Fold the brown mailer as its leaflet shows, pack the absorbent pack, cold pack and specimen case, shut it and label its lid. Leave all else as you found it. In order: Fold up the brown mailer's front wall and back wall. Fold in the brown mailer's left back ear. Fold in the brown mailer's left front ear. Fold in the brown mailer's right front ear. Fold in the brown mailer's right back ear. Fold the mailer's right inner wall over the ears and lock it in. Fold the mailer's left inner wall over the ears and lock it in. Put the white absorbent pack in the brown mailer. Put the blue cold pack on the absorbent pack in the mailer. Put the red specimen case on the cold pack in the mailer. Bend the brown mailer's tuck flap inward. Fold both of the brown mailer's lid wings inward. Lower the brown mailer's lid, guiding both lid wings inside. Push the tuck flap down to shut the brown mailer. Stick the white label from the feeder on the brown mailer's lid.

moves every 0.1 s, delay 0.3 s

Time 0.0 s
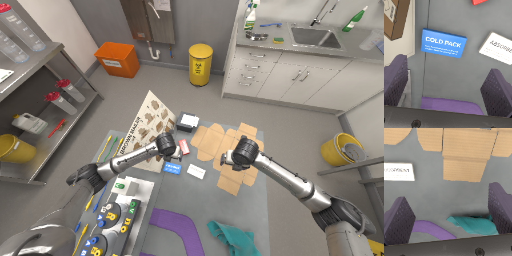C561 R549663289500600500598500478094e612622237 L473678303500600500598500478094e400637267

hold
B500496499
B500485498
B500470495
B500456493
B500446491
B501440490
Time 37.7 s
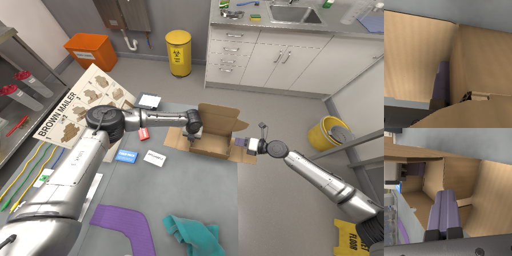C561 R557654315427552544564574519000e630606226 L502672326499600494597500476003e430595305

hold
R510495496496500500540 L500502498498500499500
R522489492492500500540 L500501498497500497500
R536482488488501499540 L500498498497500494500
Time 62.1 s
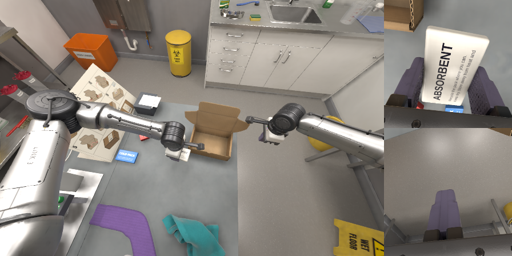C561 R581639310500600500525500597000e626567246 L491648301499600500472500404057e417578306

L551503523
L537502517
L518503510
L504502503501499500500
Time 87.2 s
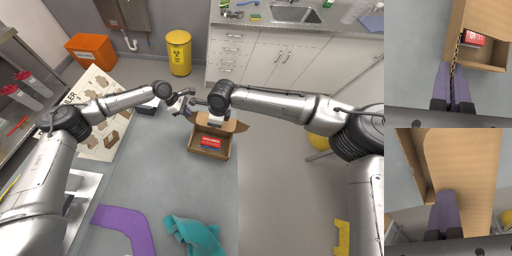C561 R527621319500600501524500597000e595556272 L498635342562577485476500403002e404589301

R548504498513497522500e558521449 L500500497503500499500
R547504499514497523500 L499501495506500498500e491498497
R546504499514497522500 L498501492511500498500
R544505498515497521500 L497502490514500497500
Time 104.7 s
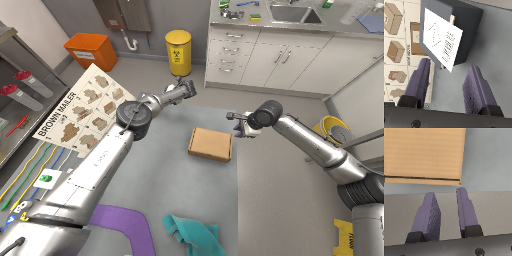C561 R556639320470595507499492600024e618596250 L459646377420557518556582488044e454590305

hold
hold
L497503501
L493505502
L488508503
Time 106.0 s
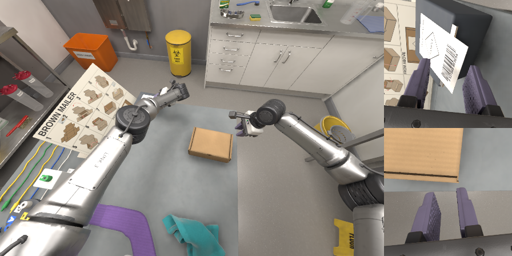C561 R556639320470595507498492600024e618596250 L449653379420557518556582488044e452595304

L500500500500500500460
L500500500500500500460
L500500500500500500460
hold
L500500500500500500464
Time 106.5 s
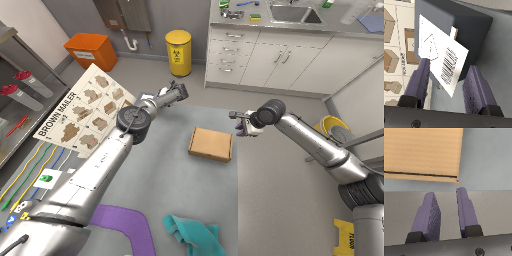C561 R556639320470595507499492600024e617596250 L449653379420557518556582488044e452595304

hold
hold
hold
hold
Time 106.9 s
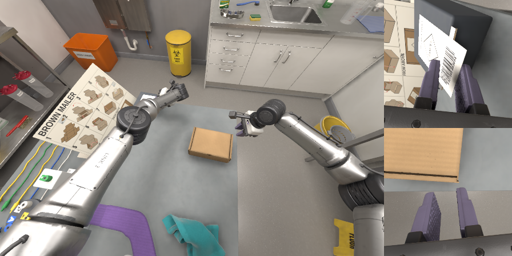C561 R556638320470595507498492600024e617596250 L450653379420557518556582488014e452595304

hold
hold
hold
hold
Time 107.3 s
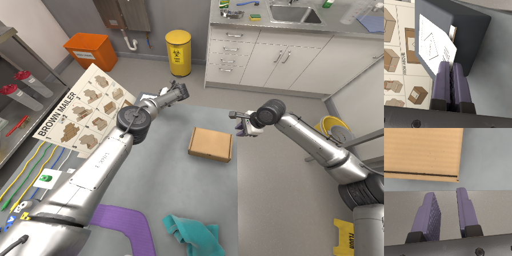C561 R556639320470595507499492600024e617596250 L450652379420557518555582488002e452595304

L495497501
L494491501
L492482501
L492474502
L490463502e476470508
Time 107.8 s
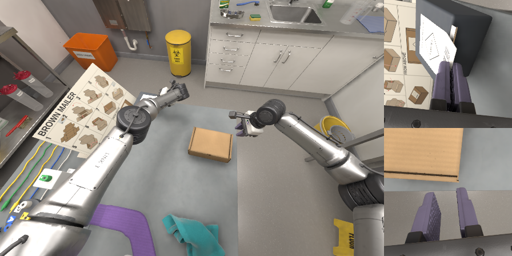C561 R556639320470595507499492600024e617596250 L450651379419556518555583488001e450593305

L495460500500501500500
L511468490500508500500
L528481478500515500500
L539492468500521500500
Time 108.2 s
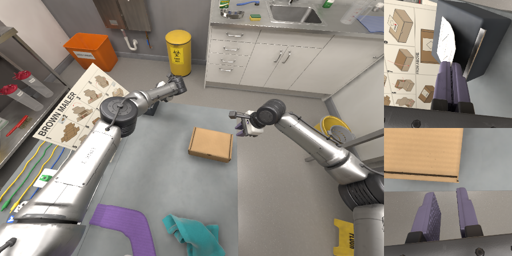C561 R556639320470595507498492600024e618596250 L446639380420557518556582488000e440582308

L543498465500524500500e487485501
L546501463500525500500e494485500
L547503463499525500500
L548503462499525500500
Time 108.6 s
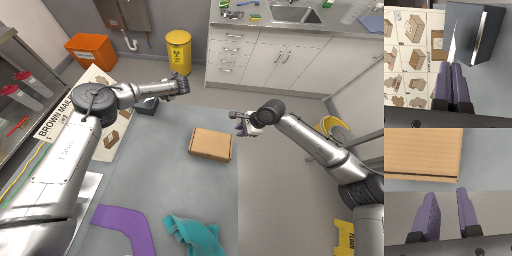C561 R556639320470595507499492600024e617596250 L459631370427557537551582475000e431573309

L549504462500526500500
L549502462500526500500e515494501
L548502462499525500500e518494501
L548502461499525500500e520496501
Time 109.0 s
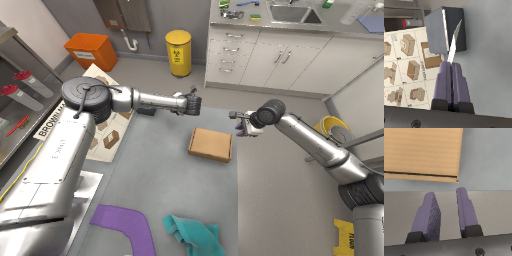C561 R556639320470595507499492600024e617596250 L478632354445557561538582458000e432570309

L548503461500526500500e522499500
L549503461500526500500e525499499
L549503461500525500500e528498498
L548502460500525500500e529499497
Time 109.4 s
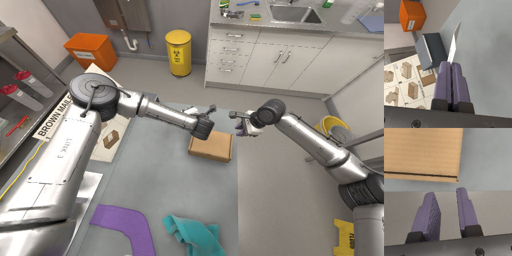C561 R556638320470595507498492600024e617596250 L498633337471557577520582446000e441568309

L548502460500525500500e529497496
L540502466499522500500
L530501475499516499500
L517500487500509499500
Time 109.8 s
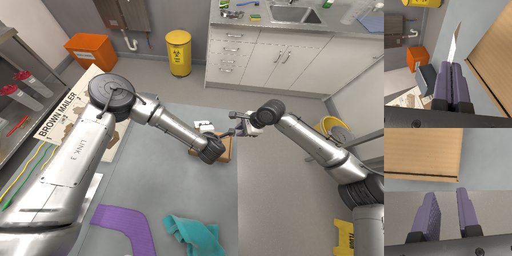C561 R556639320470595507499492600024e617596250 L519634320501557582499582443000e453568307

L506500495
hold
R500500500
L500500501
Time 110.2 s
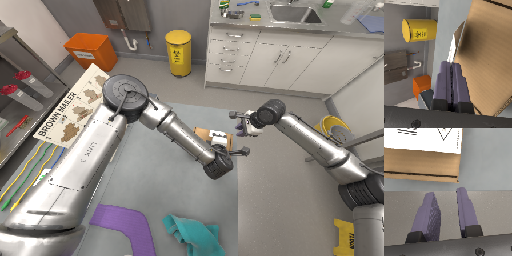C561 R556638320470595507498492600024e617596250 L530634311518557580488582444000e458568306

hold
hold
L500499501
hold
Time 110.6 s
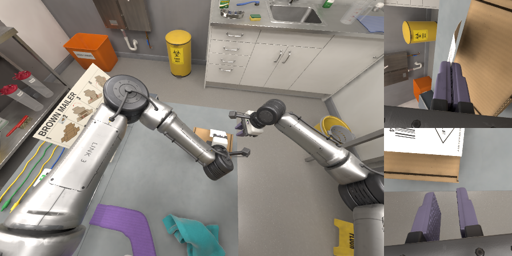C561 R556638320470595507498492600024e617596250 L530634311518557580488582444000e458568307

hold
hold
R498501498 L500504498
R496502496499501498500 L499507495
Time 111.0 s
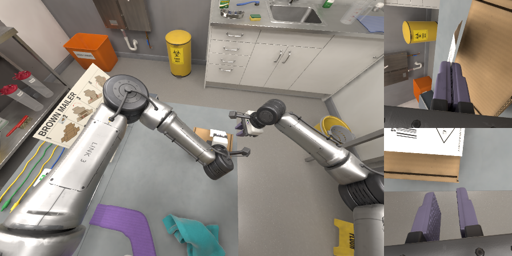C561 R556638320470595507499492600024e617596250 L530634311518557580488582444000e458568307

R492505494498503496500 L498512491
R488507494498505494500 L497515489
R483510493497507492500 L497517488
R481512493496509490500 L497516489
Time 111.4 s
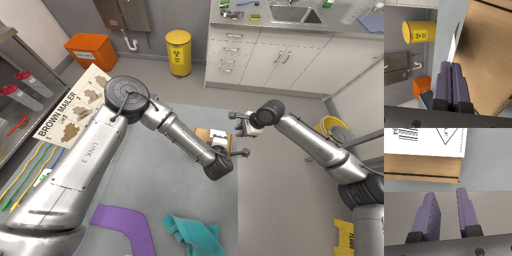C561 R555639319472596507500493600024e617596251 L530636310518557580488582444000e458570306

R478513493496510489500e481499518 L497517490e506511498
R477514493496510489500 L498518491
R476514495496508490500 L499517492
R475514497497506492500 L499515494
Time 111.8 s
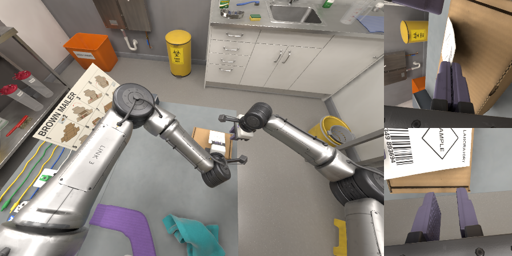C561 R548644316485599504510497599024e611596257 L528643305518557580488582444000e461575306

R473514500498504495500 L498513496
R475514502499503498500 L499511497
R483514502 L499507498
R491513501500500499500 L500504499
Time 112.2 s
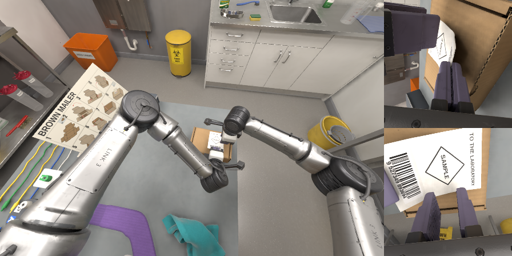C561 R537649314498600500521500598024e600599264 L528650302518557580488582444000e462581305

R498510500 L500503499
R499507500
hold
hold
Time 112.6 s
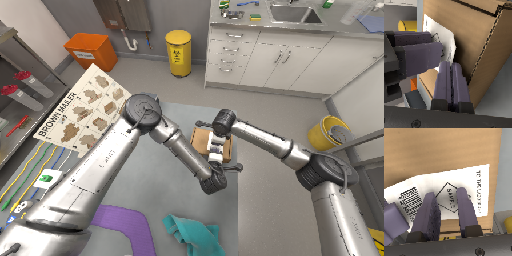C561 R531655315501600500523500597024e595601266 L528652302518556581488583445001e463582304

hold
L500502500499500500513
L500501500
L500499501
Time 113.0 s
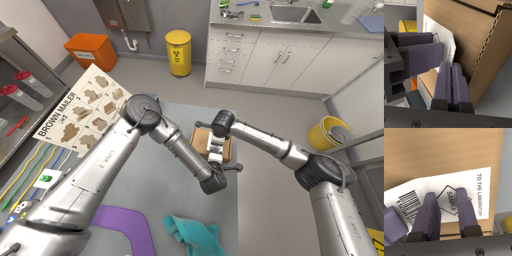C561 R531655315500600500523500597023e595601266 L528652302518556581488583445001e463582304

L501498502
L501497502499500500500
L500498502
hold
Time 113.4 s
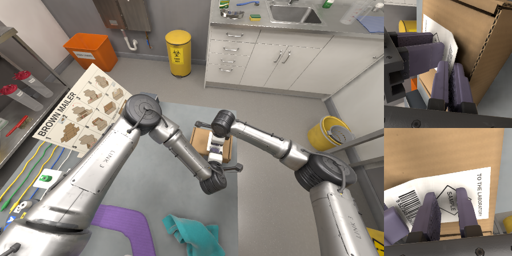C561 R531655315500600500523499597023e595601266 L528651302518556581488583445013e462582304

L500499500
L499499496
L498500492
L496500488e504499499
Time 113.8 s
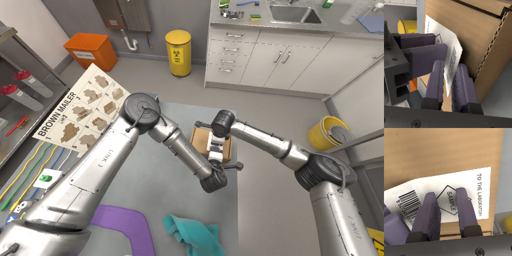C561 R531655315500600500523499597023e595601266 L528651303518557580488582444014e462581305

R499505499 L494499485499500500540
R499501498 L488495480496500501540
R498496496 L480491476493500502540
R497493489 L471485475490500503540
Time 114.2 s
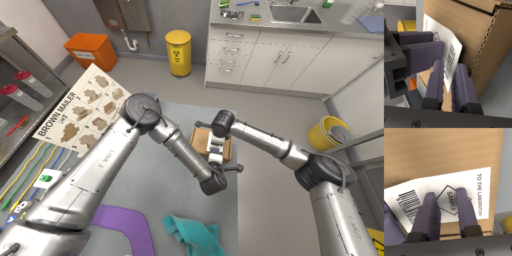C561 R531655315500600500523499597023e595601266 L527651299518557580488582444014e463581304

R496493483 L463481476487500503540e470485508
R496500482 L458479485485500503540e458478509
R497506485 L454479496483500504540e445475507
R498509491 L453480505483500504540e435471505
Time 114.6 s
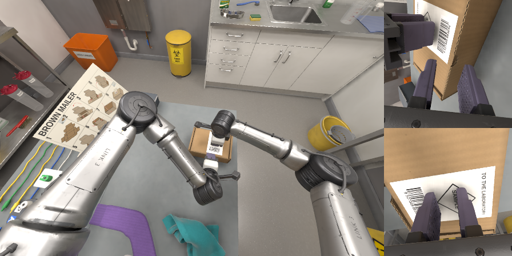C561 R530653312500600500523500597024e597601265 L517646289516567573485575435039e455578307

R499507496 L454480509483500504540
R499499499 L454480511483500504500
R500490499 L455481510484500504500
R502479499 L464484508487500503500
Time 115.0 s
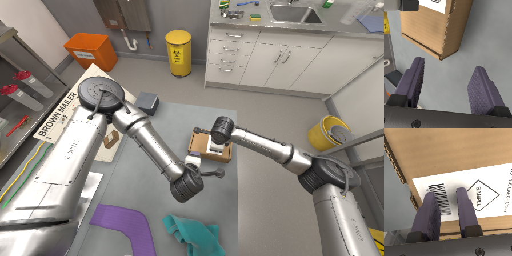C561 R529656307500600500523500597024e598603264 L498637288513583555482556419066e429566309

R507473499500501500540 L475488506491499502500
R521471496500503500540 L487494503495499501500
R534473492500505500540 L496498501
R543475489500506500540
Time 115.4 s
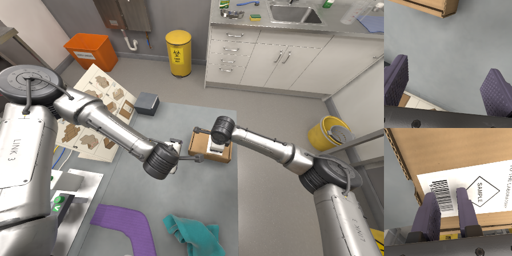C561 R529650307500600500523500597024e600600264 L482630292508593536479537410094e405558303

R545477489499507500540
R545477489499507500540
R544478489500507500540e532481474
R536481491500505500540e526484477 Le501497500
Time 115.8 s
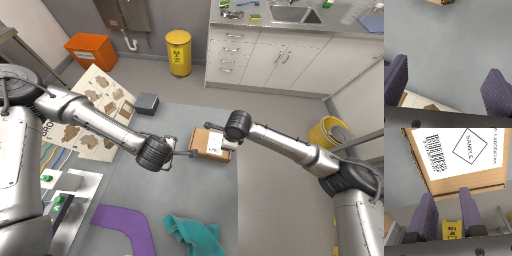C561 R544639303500600500530500595039e613594256 L479629292508594534479534408094e404557302

R526487493500504500533
R513493497
R504498499
hold
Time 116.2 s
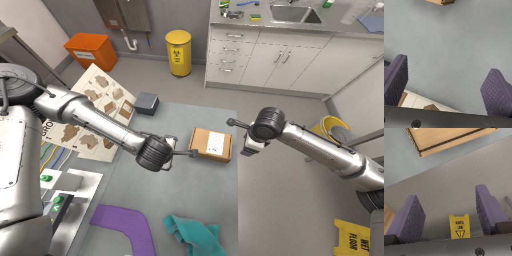C561 R560629299500600500538500592075e624587246 L480629292508594534480534408094e404556302

hold
hold
hold
hold
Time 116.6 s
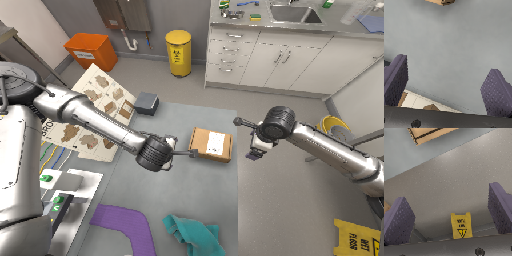C561 R563628298500600500539500592094e625587245 L479629292507594534480534408094e404556302

hold
hold
hold
hold
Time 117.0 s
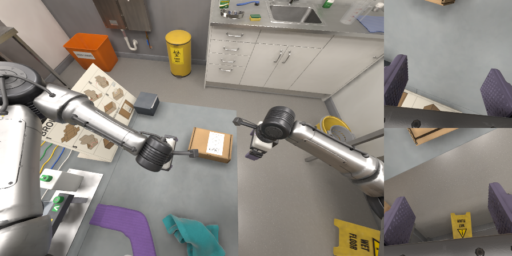C561 R562629298500600500539500592094e625587245 L479629292507594534480534408094e404556302

hold
hold
hold
hold
